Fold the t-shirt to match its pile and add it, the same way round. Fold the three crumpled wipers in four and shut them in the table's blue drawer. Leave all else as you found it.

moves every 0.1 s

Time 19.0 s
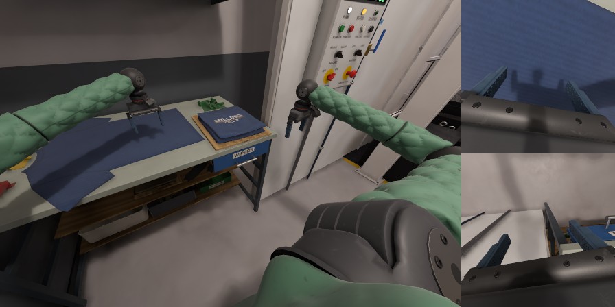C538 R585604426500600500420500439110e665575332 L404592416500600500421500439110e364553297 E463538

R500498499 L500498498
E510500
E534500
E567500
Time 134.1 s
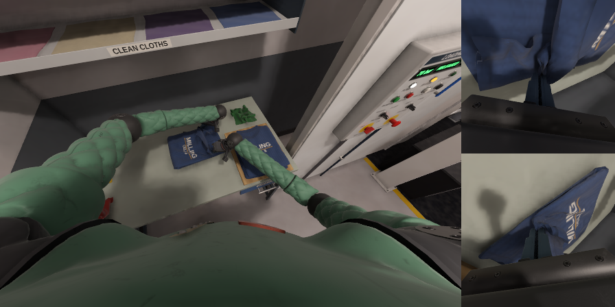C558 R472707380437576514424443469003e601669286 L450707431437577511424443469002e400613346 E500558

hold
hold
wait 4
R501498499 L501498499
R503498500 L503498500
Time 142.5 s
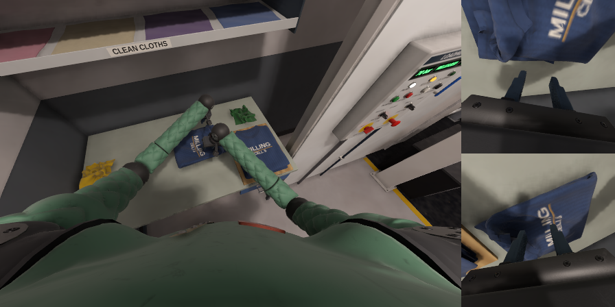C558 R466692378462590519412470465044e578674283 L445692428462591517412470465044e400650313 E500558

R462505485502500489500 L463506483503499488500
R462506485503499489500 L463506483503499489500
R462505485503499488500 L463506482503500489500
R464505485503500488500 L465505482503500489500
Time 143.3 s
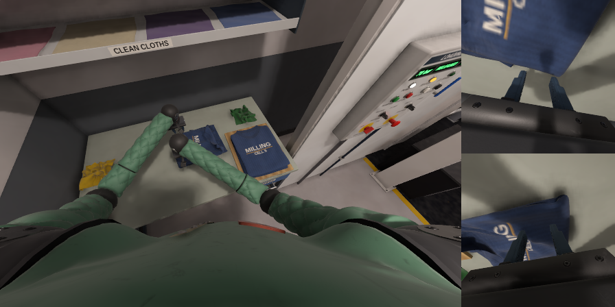C558 R438697368490596525407500462044e551671292 L417697415490597524408500462044e375654285 E500558

R473503488502500492500 L474504487502500492500
R476502489502500492500 L477503488502500492500
R481502491502500493500 L481502490502499494500
R484501493501499495500e483489516 L485501491502499495500
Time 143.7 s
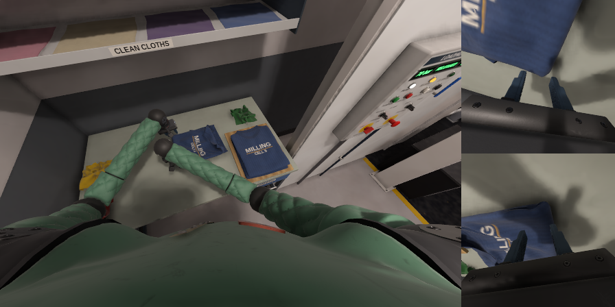C558 R427700363502596528408513462044e539668294 L407700410502596527409513461044e368653276 E500558

R489501495501499497500e491488520 L490500494501500497500
R495500498501500498500e495489518 L494500496501500498500
R498499498e495494509
R500498499e495497505 L500498498
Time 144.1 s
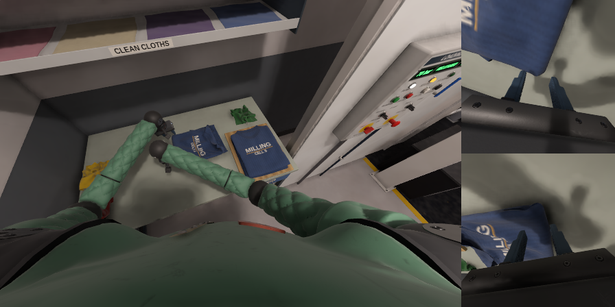C558 R424700362505596529409516462044e538665300 L404700409504596528409516462044e366653272 E500558

hold
hold
hold
hold
R502499499 L501499500
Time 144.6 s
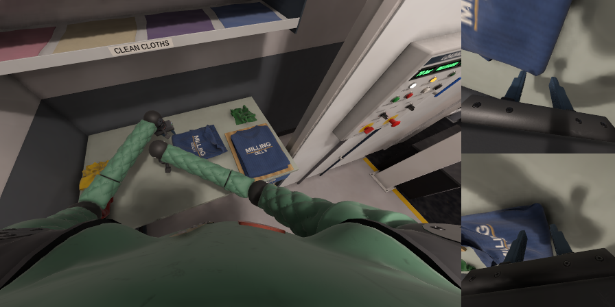C558 R424700362505596528409516462044e538665300 L404700409504596529409515462044e366653272 E500558

R503498499 L502499500
R503498499
hold
hold
L501498499
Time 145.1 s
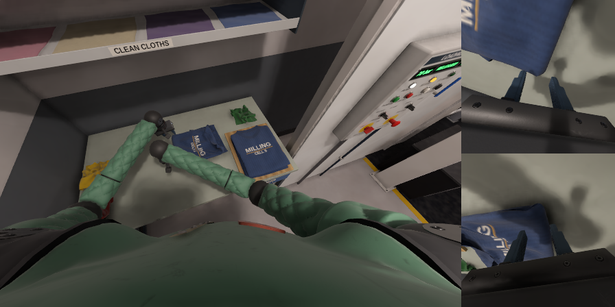C558 R424700362505596528409516462044e538665300 L404700409504596529409515462044e366653272 E500558

R501500500 L501500499
R501504500 L501503500
R502508500 L502507501
R502512501 L502512501
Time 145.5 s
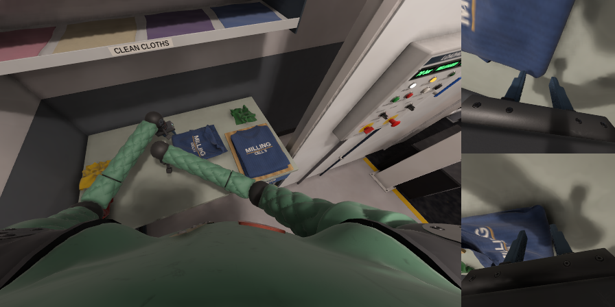C558 R425703363505596528409516462044e539665299 L405703410504596528409516462044e367653273 E500558

R502515501 L502515501
R501515501500500501500 L502515500
R501513500 L501513500
R501511500 L501511499
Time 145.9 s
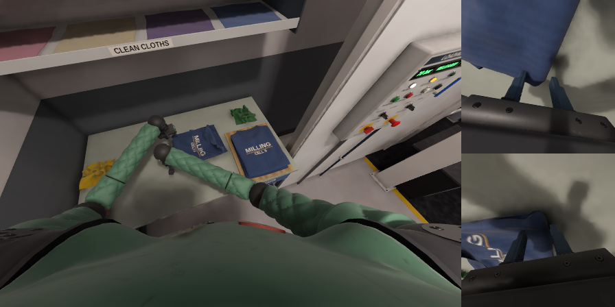C558 R425709363504596528409515462044e539666298 L405710410504596528409515462044e369655272 E500558

R501509499 L501509499
R501508499 L501508499
R501506499 L501507499
R501505499 L501504499
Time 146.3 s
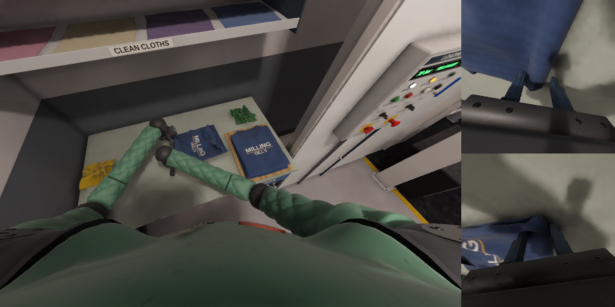C558 R425713363504596528409515462044e539667297 L405713410504596528409515462044e370656272 E500558

R501503499 L501502499
hold
R502500499500500500495 L501499499500500500495
R503500500500500499500 L502499500500500499500
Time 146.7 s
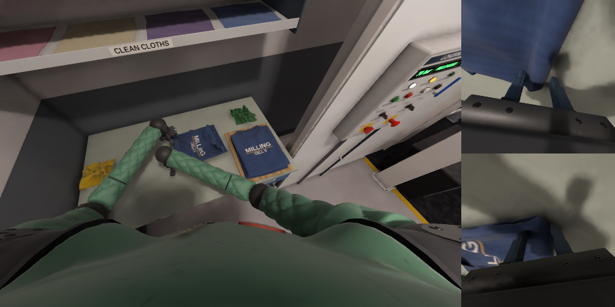C558 R425714364504596528409515462040e539667297 L405714410505596529409516462044e370656272 E500558

R503500500500500498490 L503499500500500498490
R503500500501500498500 L504499500501500498500
R504500500501500498494 L503499500501500498494
R505500500501500497500 L504499500501500498500
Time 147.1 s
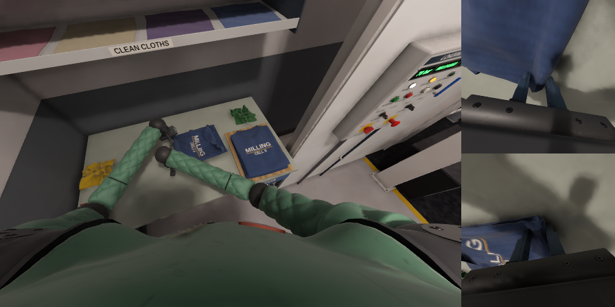C558 R426713364508595530409519462029e538666298 L406714411508595530410520462029e371656272 E500558

R504500501501500497494 L504499501501500497495
R504499501502500496500 L504499501502500497500
R505500501502500496494 L503499500502500496494
R505500501502500495500 L503499500502500495500
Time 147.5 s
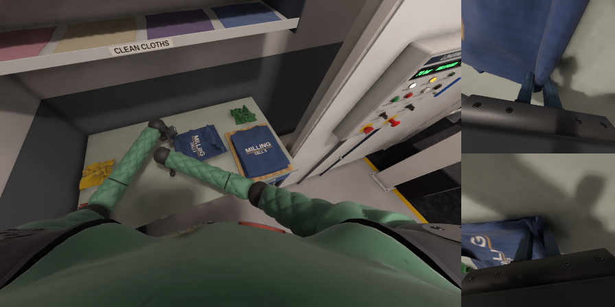C558 R427713364512594532411524462020e538665299 L407714411512594531411524462019e371657271 E500558

R505500501502500494494 L503499501502500494495
R505499501503500493500 L504499501503501494500
R505500501503501493492e491492509 L504499500503501494492
R504500500502501494492 L503499500503500494492
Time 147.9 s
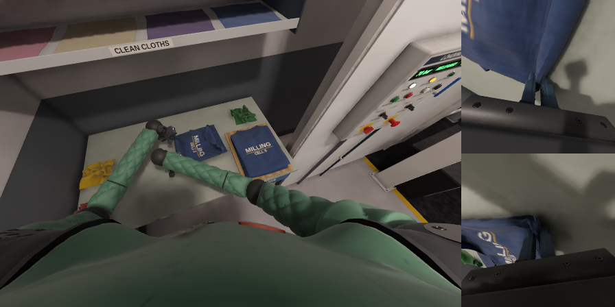C558 R428713365522591535413535464009e536664301 L408714412522591535413534464010e371658269 E500558

R503500500502500496495 L502499500502499496495
R502500500501500498495 L502499500501500498495
hold
hold
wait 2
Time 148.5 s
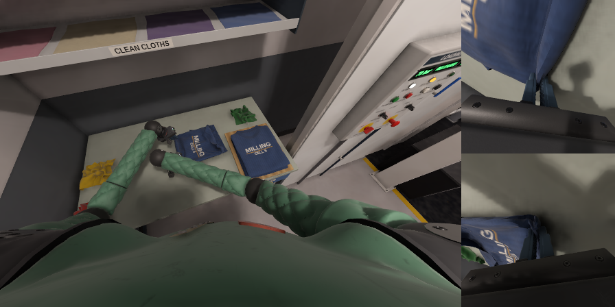C558 R428713365524590536414538464008e534663302 L409713412524590536414537464009e372658268 E500558

R511490500499499503500 L509489500500499503500
R521480501499499506500 L518479500499498506500
R526474502499499507500 L523473501499498507500
R526472501499498506500 L523471500499498506500
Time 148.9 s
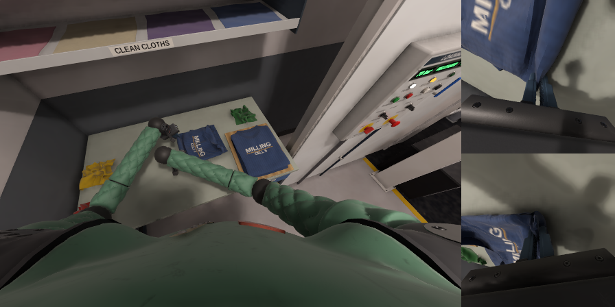C558 R435707365518592536413531463007e544665302 L414707412518592536413532462008e373658270 E500558

R525472501499497505500 L520471499499497506500
R523474501499496504500 L517473499499497505500
R521474502499496504500e523497508 L515473500499496504500
R521473503499496503500 L514474499498495503500
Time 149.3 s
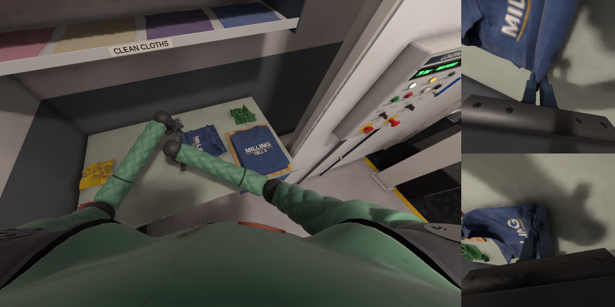C558 R443696366509593535413524457007e555666303 L421696412510593535413525458008e375658274 E500558

R522473504499496503500 L514473500499495503500
R522473504499495502500 L513473500499495503500
R521473505499495501500 L512473500499495502500
R519474505499494501500 L510473499499494501500
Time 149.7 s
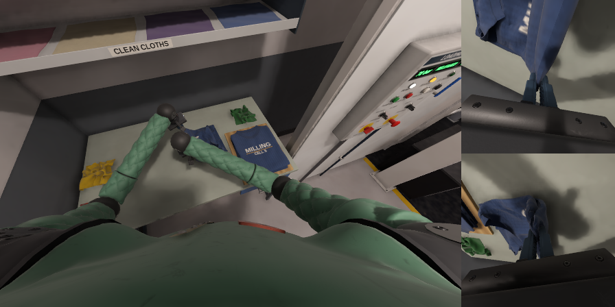C558 R451687368504594534415521452007e565665306 L425687412504594534415521452008e378658279 E500558

R517474505500493500500 L508473499500493500500
R518473507500492499500 L505473499500491499500e506499512
R518473508500489498500 L502473497500489498500
R518473510500487497500 L500473496500487498500
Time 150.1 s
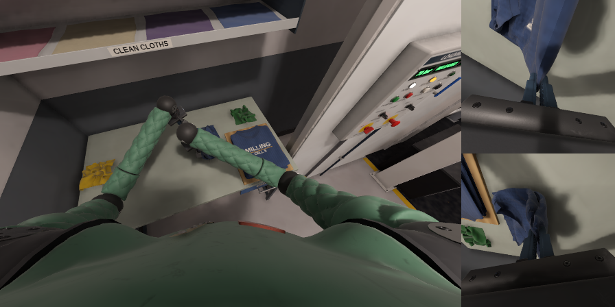C558 R459675371500594534422522441007e572661311 L428675412501594534422522441008e379658282 E500558

R519472511500485497500e521481525 L499472493501486497500
R519472512500484496500 L498473492501484497500
R519473514501483496500 L497473490501483496500
R518473515502482495500 L498473489501482496500
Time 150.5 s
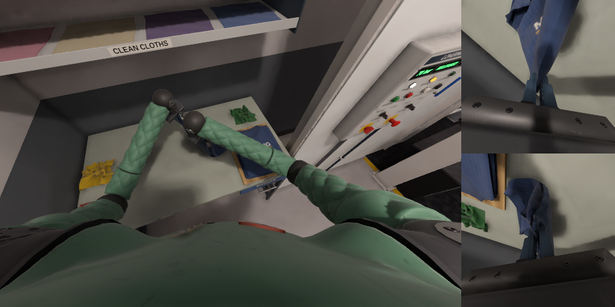C558 R465665376498594535436526427007e581653320 L427665410498594535436526427008e383660282 E500558

R517475515502482495500 L498474489502482496500
R517474516503482495500 L500473488503482495500
R517474516503483496500 L501474488504482495500
R516476516503484496500 L504476489504483496500
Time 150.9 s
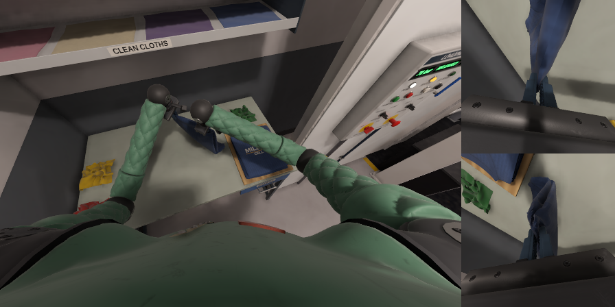C558 R473654384495593538461533414007e590644329 L426654405495592538462533414008e389664280 E500558

R516476516504485496500 L506476490504485497500e515504505
R515479514504487497500 L507478492504488497500e513503506
R510485509503492498500 L505486495502492498500
hold
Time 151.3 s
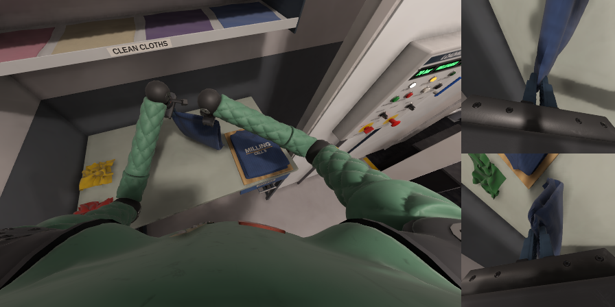C558 R478646390492591541478538410007e597636334 L428646402492591541478539411008e394666281 E500558

hold
hold
hold
hold
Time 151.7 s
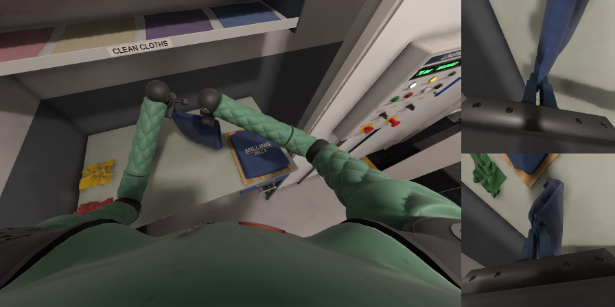C558 R478646390492591541479539410007e597636334 L428646402492591541479539410008e394666281 E500558

hold
hold
hold
hold
hold
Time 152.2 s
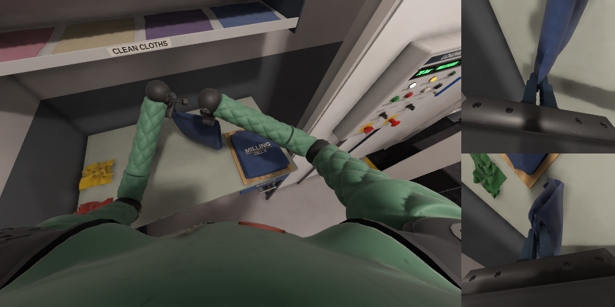C558 R478646390492591541479539410007e597636334 L428646402492591541479539410008e394666281 E500558

hold
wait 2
R509489502504496499500 L508488495505496499500
R517480504508492498500 L514479491508492499500
R521476505510490498500 L518475488510491498500
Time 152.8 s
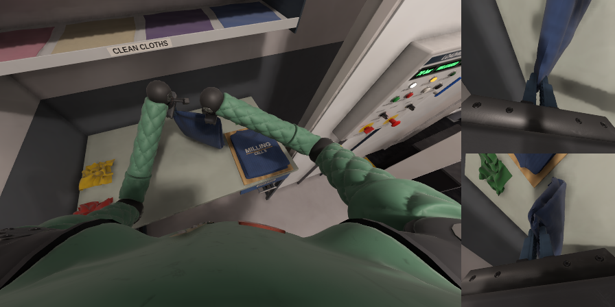C558 R480643391491589544482542411007e602633334 L430644401492589544483543411008e397667280 E500558

R520478505510491498500 L517477489510491498500
R518478505509492498500 L516479489509491498500
R516478505509491498500 L514479490509491499500e513504501
R515480505509492499500 L514480491509492499500e511503501
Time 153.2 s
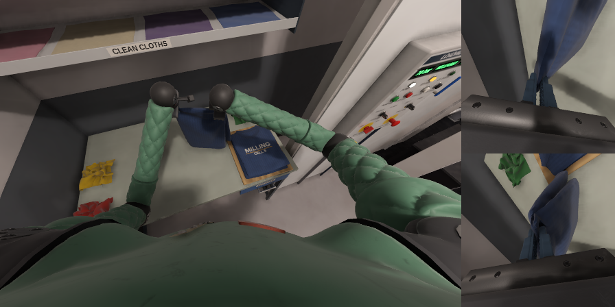C558 R488634394486582556496556417007e611627336 L436634396486582556497556417008e402670279 E500558

R514481505509493499500 L513480491509493499500
R512481504509493499500 L513481490509493499500
R512481504509493499500 L512481490509493499500
R512482503508494499500 L512482490508494499500
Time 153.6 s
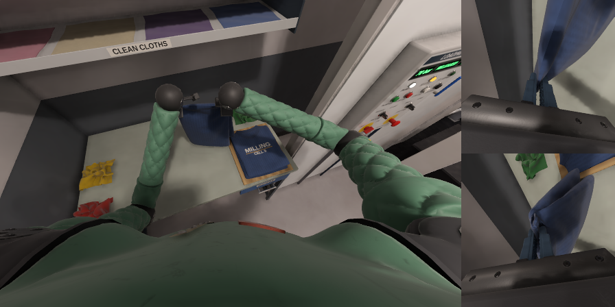C558 R492627396482575563504565424007e620622334 L441627393482575563504565424008e408672278 E500558

R510483503508494499500 L511483491508494500500
R509484503508495499500 L510484491508494500500e507502501
R508485503508496499500 L510485492508495499500
R507484502508496499500 L509485492508496499500
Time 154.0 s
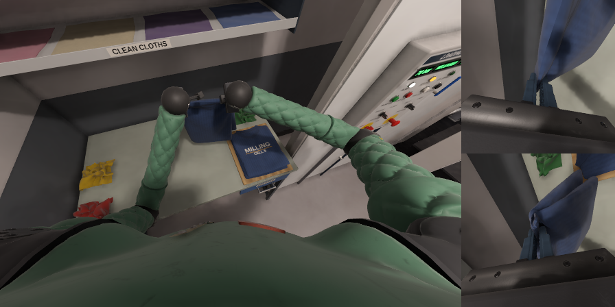C558 R497620398477567571511574433007e627618333 L446620390477567570511574433008e411673277 E500558

R506486502508496499500 L508486492508497499500
R505486501508497499500 L507487492507498499500
R505488501507498499500 L506487492507498499500
R503491500
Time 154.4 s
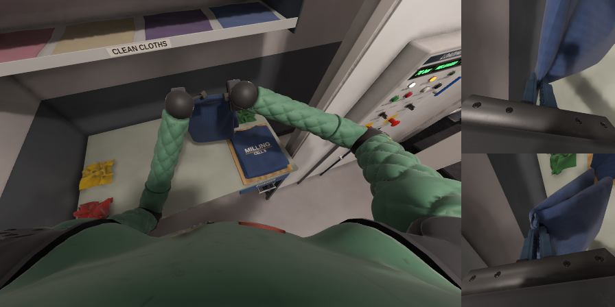C558 R499615399475560576515580441007e631616332 L449616387475561575514579441008e414674276 E500558

L500497498502499500500
R499498499501500500500 L499498499
hold
R499499499
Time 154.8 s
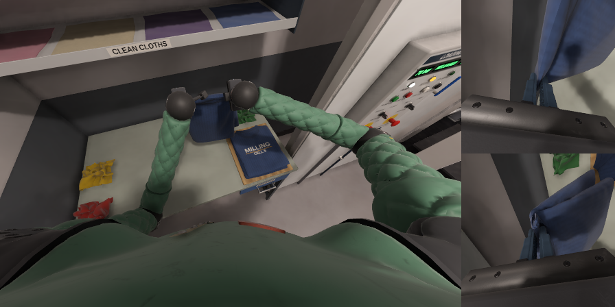C558 R499614400475559577515581443007e632616332 L450614387474559577515581443008e414675276 E500558

hold
hold
L499499498
R498499499 L498499498
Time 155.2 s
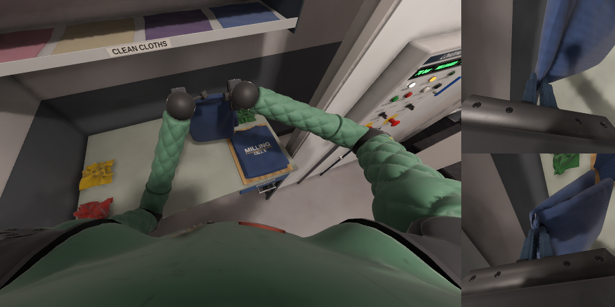C558 R499614400475559577515581443007e631616332 L450614386474559577515581443008e414675275 E500558

hold
hold
hold
hold
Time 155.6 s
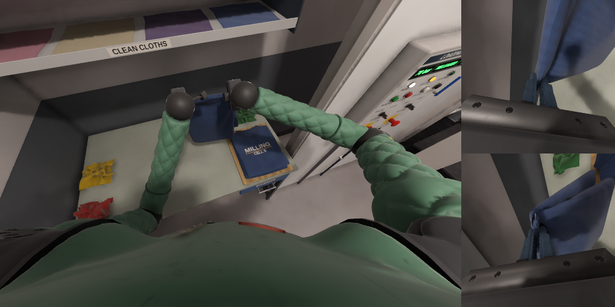C558 R499615400475559577515581443007e631616332 L449614386474559577515581443008e414675275 E500558

R500498498
hold
hold
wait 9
R499498499
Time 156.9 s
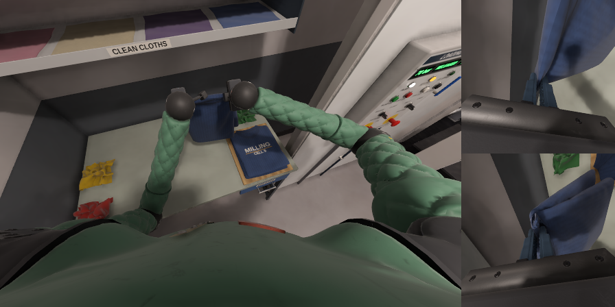C558 R499614399475559577515581443007e631616332 L449614386474559577515581443008e414675275 E500558

Re493514495
Re487529487 Le497498504
Re482537483
Re481536482
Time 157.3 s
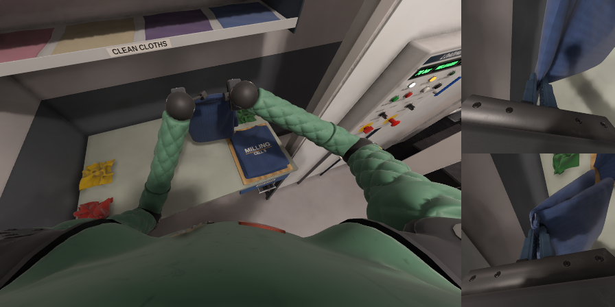C558 R499614400474559577515581443007e627625328 L449614386474559577515581443008e413674275 E500558

Re478537482
Re477536481
Re474535481
Re472534480
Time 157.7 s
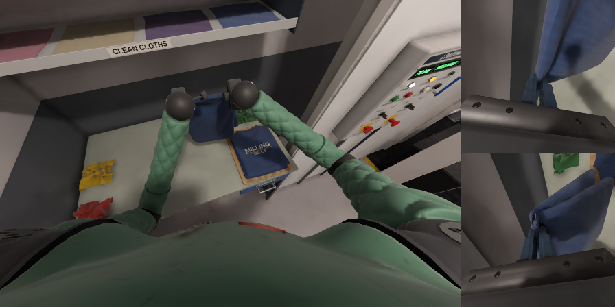C558 R499614400474559577515581443007e618640320 L449614386474559577515581443008e413674276 E500558

Re471533480
Re469532479
Re467530479
Re465528479
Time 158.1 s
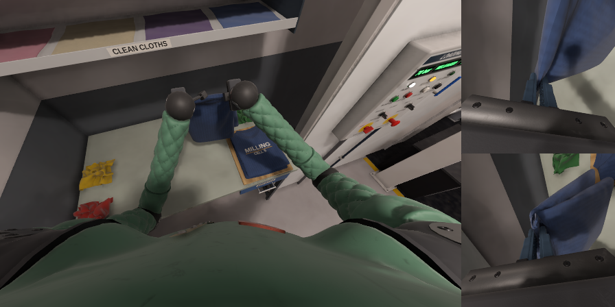C558 R499614400474559577515581443007e605653311 L449614387474559577515581443008e413674276 E500558

Re464526479
Re462525478
Re460523478
Re459521479
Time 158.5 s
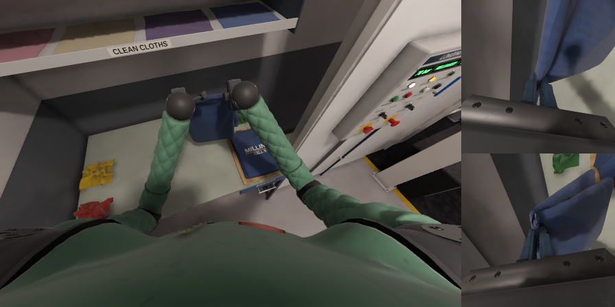C558 R499614400474559577515581443007e590664301 L449615387474559577515581443008e413674276 E500558

Re467515484
hold
hold
R502499499
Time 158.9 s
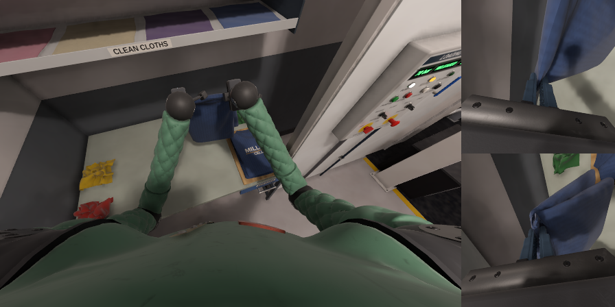C558 R499614400474559577515581443007e582668297 L450615387474559577515581443008e413674276 E500558

hold
hold
hold
hold
R509498506501501499500 L509498505501501499500
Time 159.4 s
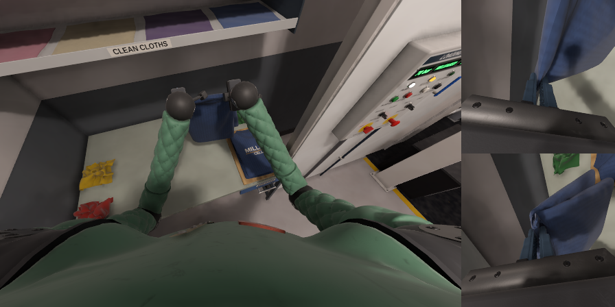C558 R499614400475559577515581443007e582668297 L449615387474559577515581443008e413674276 E500558

R518499513501502498500 L519498512501502498500
R524499518501502498500 L524499516501502498500
R524498518501502498500e510495507 L524499516501502498500e515498516
R523498517501503497500 L523498515501502498500e512497515
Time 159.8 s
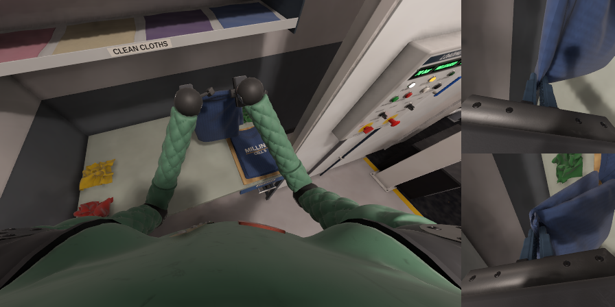C558 R507615407478559578516581444007e587666299 L458615393478559578516581443008e419674281 E500558

R521498516501503497500 L522497514501503498500e514497514
R522497516502503497500 L522498514501503497500e515497513
R522498516502502498500 L522498514502503497500
R522499517501502498500 L522498515502502497500
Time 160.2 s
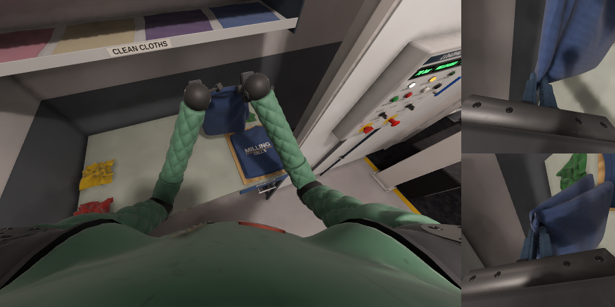C558 R516615414483558580516581444007e591664301 L467615400483559579516581444008e425673285 E500558

R522498517501503498500 L522498515502502498500
R521498517501503497500 L521498515501502498500e513496513
R521498517502502497500 L521498514501503497500e512496514
R521498517502502497500 L521498515501503497500e513496513
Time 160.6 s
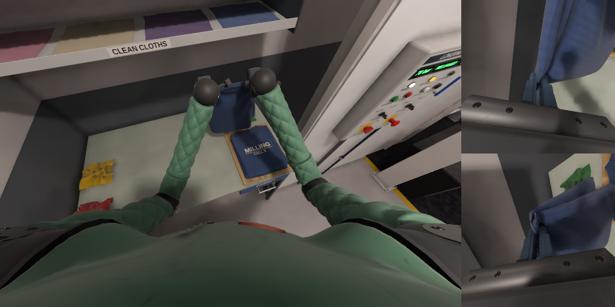C558 R525614422488558581517581445007e596661303 L476615407488558581517581444008e431672290 E500558

R521498516501503498500 L521498514502502498500e514496512
R521498516501503498500 L521497514502502498500e514495512
R521498516501502497500 L521498514501503497500e513495511
R521498517502502497500 L520498515501503497500e513494511
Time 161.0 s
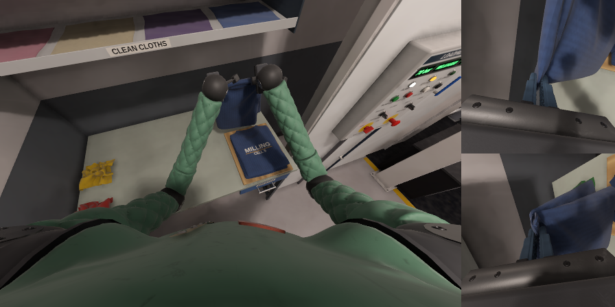C558 R534615429492557582518581445007e600659305 L485614413492557582518581445007e437670294 E500558

R520497517502503497500 L520498515502502497500e513494511
R521498517502503497500 L520498515502502497500
R520498516501503498500 L520498514501502498500
R521498517501503498500 L521498514501503498500
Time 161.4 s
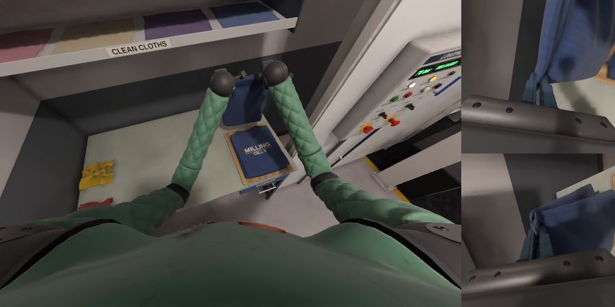C558 R543615437497556583518582445007e604656307 L494615420497556583519582445007e443668298 E500558

R520498517501502497500e504494508 L521498514502503497500e511494512
R520498516502502497500 L520498515502503497500e510493512
R518498515502502497500 L518498513e511493512
R512497510 L511498508501501498500
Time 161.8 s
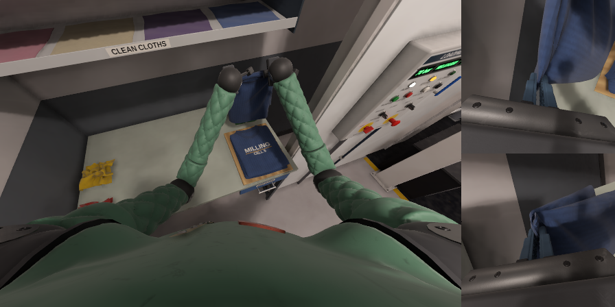C558 R551614444501555584520582446007e606654309 L503615427501555583519582446007e447666302 E500558

R505498503
R500498498500501500500
hold
hold
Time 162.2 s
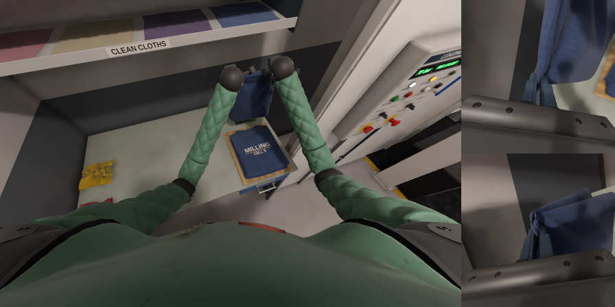C558 R552614445502555584519582446007e606653309 L504614427502555584520582446007e448666302 E500558

hold
L499498499
hold
hold
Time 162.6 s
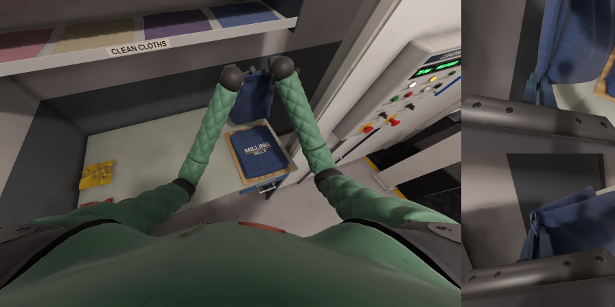C558 R552614445502555584519582446007e607653309 L504614428502555584520582446007e448666302 E500558

hold
hold
hold
hold
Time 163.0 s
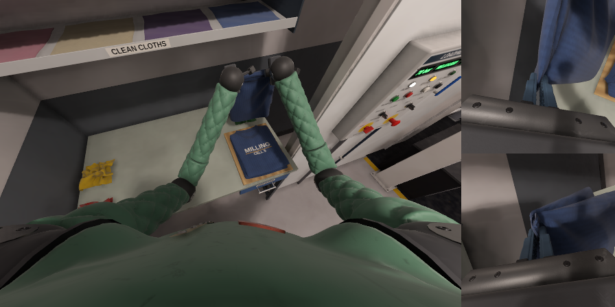C558 R552614445502555584519582446007e607653309 L504614428502555584520582446007e448666302 E500558

hold
hold
hold
hold
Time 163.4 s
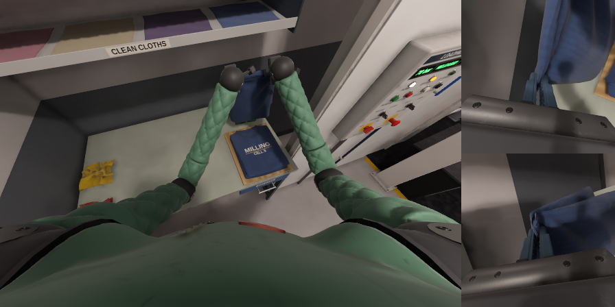C558 R552614445502555584519582446007e607653309 L504614428502555584520582446007e448666302 E500558

hold
hold
hold
hold
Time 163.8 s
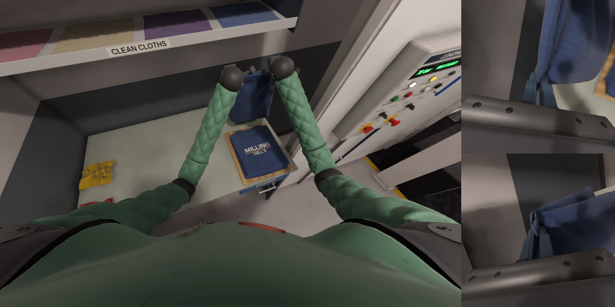C558 R552614445502555584519582446007e607653309 L504614428502555584520582446007e448666302 E500558

hold
hold
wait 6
R494503498500499500500 L494503497500499501500
R490508496499498501500 L489509495499498501500
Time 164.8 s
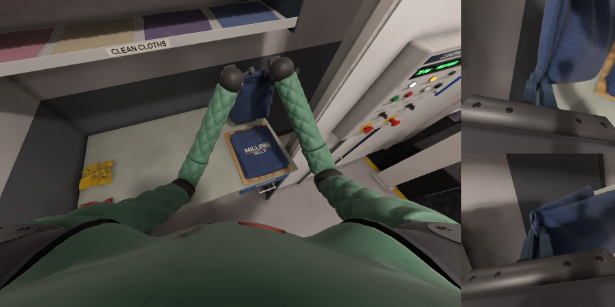C558 R551616444501555583519582446007e606654309 L503616427501555583520582446007e447666302 E500558

R488512495498497501500 L487512494498497501500
R489511495499497501500 L489511494498497501500
R490511495499498501500 L490511494498497501500
R491510496498498500500 L491511495498498501500e494501497
